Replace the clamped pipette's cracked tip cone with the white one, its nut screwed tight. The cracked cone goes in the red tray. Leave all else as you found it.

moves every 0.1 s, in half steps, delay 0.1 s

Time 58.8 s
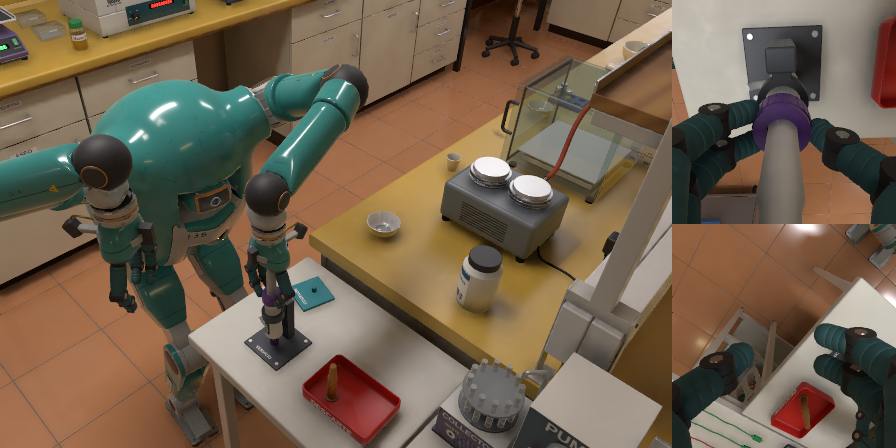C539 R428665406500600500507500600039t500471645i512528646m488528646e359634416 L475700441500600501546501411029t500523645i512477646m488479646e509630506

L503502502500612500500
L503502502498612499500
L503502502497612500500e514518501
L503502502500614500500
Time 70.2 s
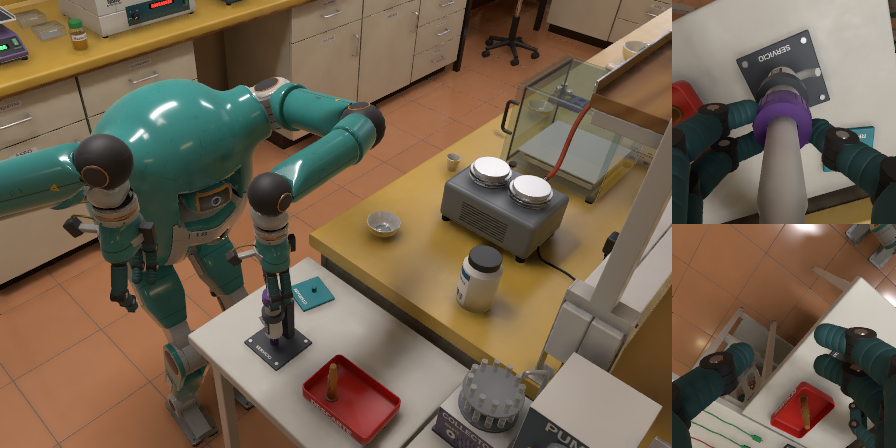C539 R428665407500600500507500600039t500471645i512528646m488528646e359634416 L477701442500600501471500596027t500523645i512476646m488481646e518647504

L496500499500522500500t500479492i500519494m500512496
L493500500500518500500t500480492m500511496
L493500500500516500500m500510496
L493500500502516501500t500481493i500519494
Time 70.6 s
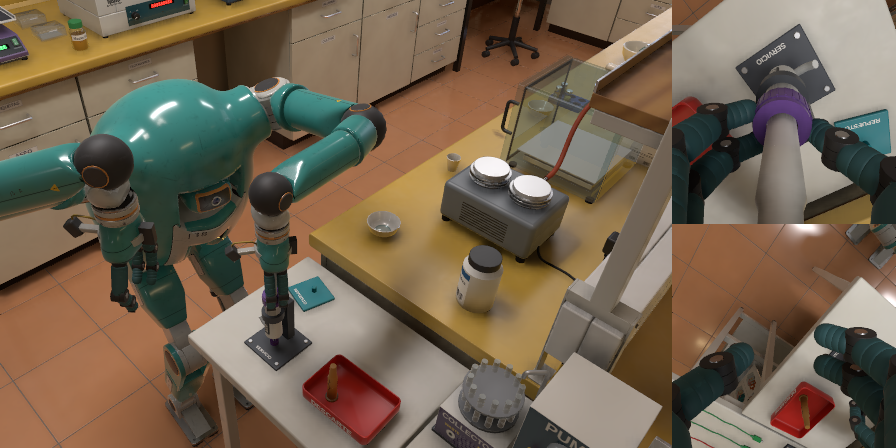C539 R428665407499600500507500600039t500471645i512528646m488528646e359634416 L477701442501600500485500599027t500523645i512475647m488482646e518648504

L493500500500516503500m500509497
L491500498499516502500
L490500500500516500500
L490500500500516500500
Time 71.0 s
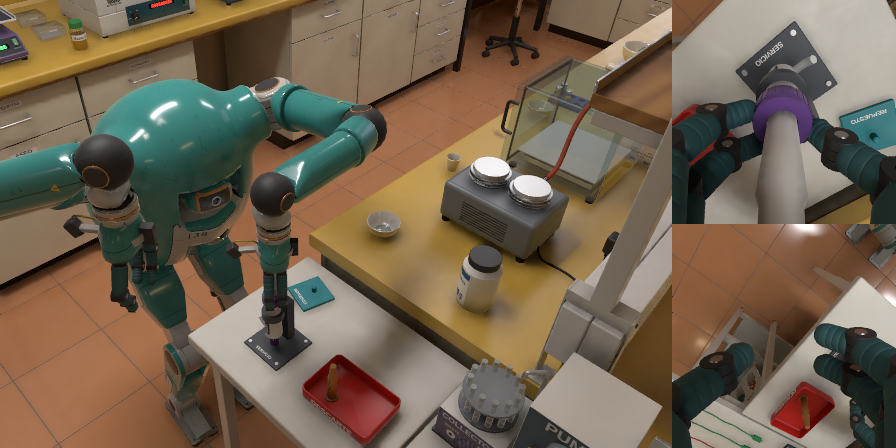C539 R428665407499600500507500600039t500471645i512528646m488528646e359634416 L477701442501600500495500600026t500522645i512475647m488483645e518648504

L489500502500516503500t500483494i500519494m500506498
L489500502500514503500m500505498
L489500502502514501500t500484494
L489500502500512500500t500485494i500519494
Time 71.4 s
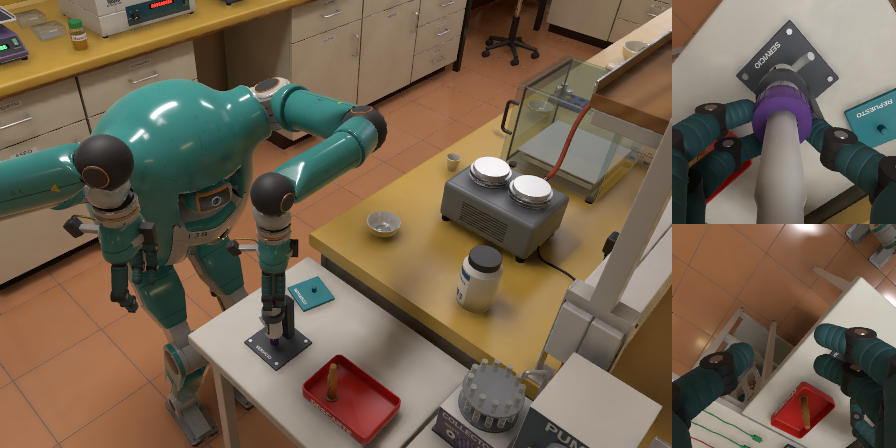C539 R428665407499600500507500600039t500471645i512528646m488528646e359634416 L477701442500600501505499600026t500522645i512474647m488483646e518649504

hold
hold
L497500500500500500500
hold
L497500500
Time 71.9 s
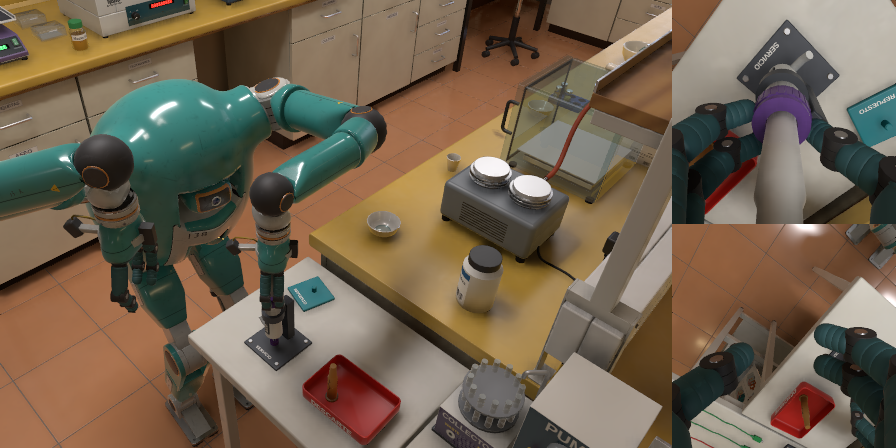C539 R428665407500600500507500600039t500471645i512528646m488528646e359634416 L477701442501600500507500600026t500522645i512475647m488483646e518649504

hold
L500500500500500500500
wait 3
L494500501t500487496i500516495m500504499
L489500502502502501500t500495498i500507498m500502499
Lt500501500i500499500m500499500
Lt500502500i500498500m500498500
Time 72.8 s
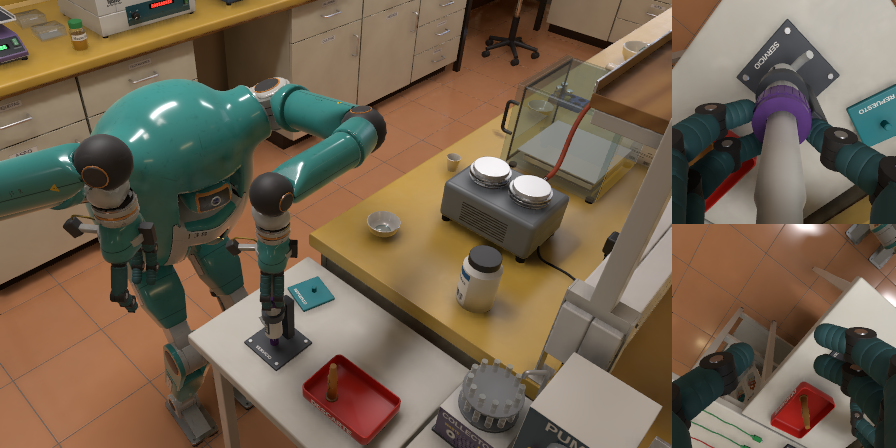C539 R428665407499600500507500600039t500471645i512528646m488528646e359634416 L477700442501600501507499600027t500522645i512474647m488482646e518649503

L492488501499498502500t500503500i500497500m500498500
L493470500499496502500t500503500i500496500m500497500
L497442500500492500500t500511500i500491500m500487500
L500420500500486500500t500511500m500484500
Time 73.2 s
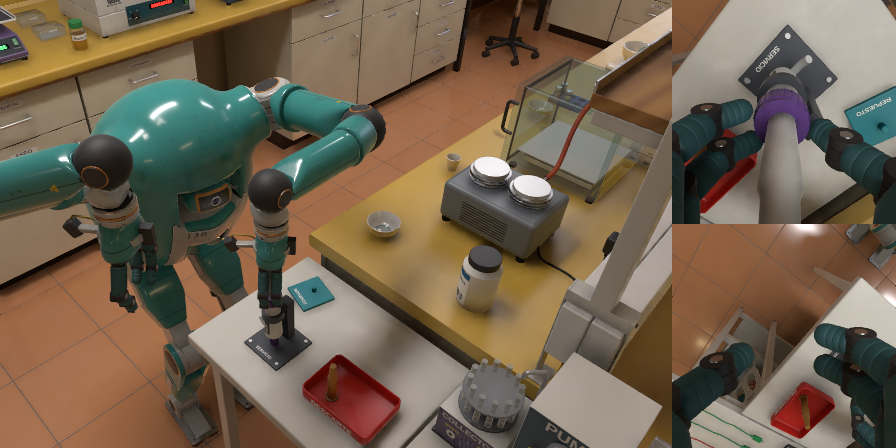C539 R428665407500600500507500600039t500471645i512528646m488528646e359634416 L476696442500600500505500600035t500526645i512470647m488478646e516646504

L501402498500484500500i500495500m500488500
L502396501500482500500
L508400516501480498500e481442516
L518408533501478498500e495434536
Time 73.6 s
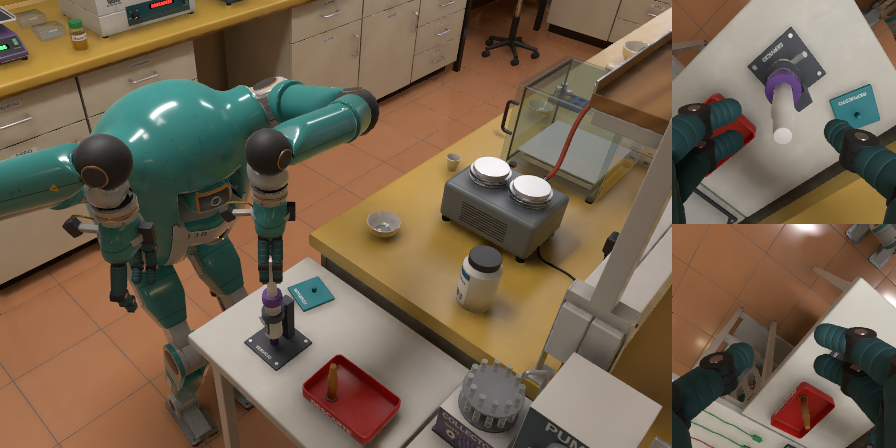C539 R428665407500600500507500600039t500471645i512528646m488528646e359634416 L476675442500600500492500600055t500536645i512464647m488464646e512634506

L532434561500476500500e527446557
L542462584500476500500e555468573
L547478587502478501500e558482576
L540482577502482501500
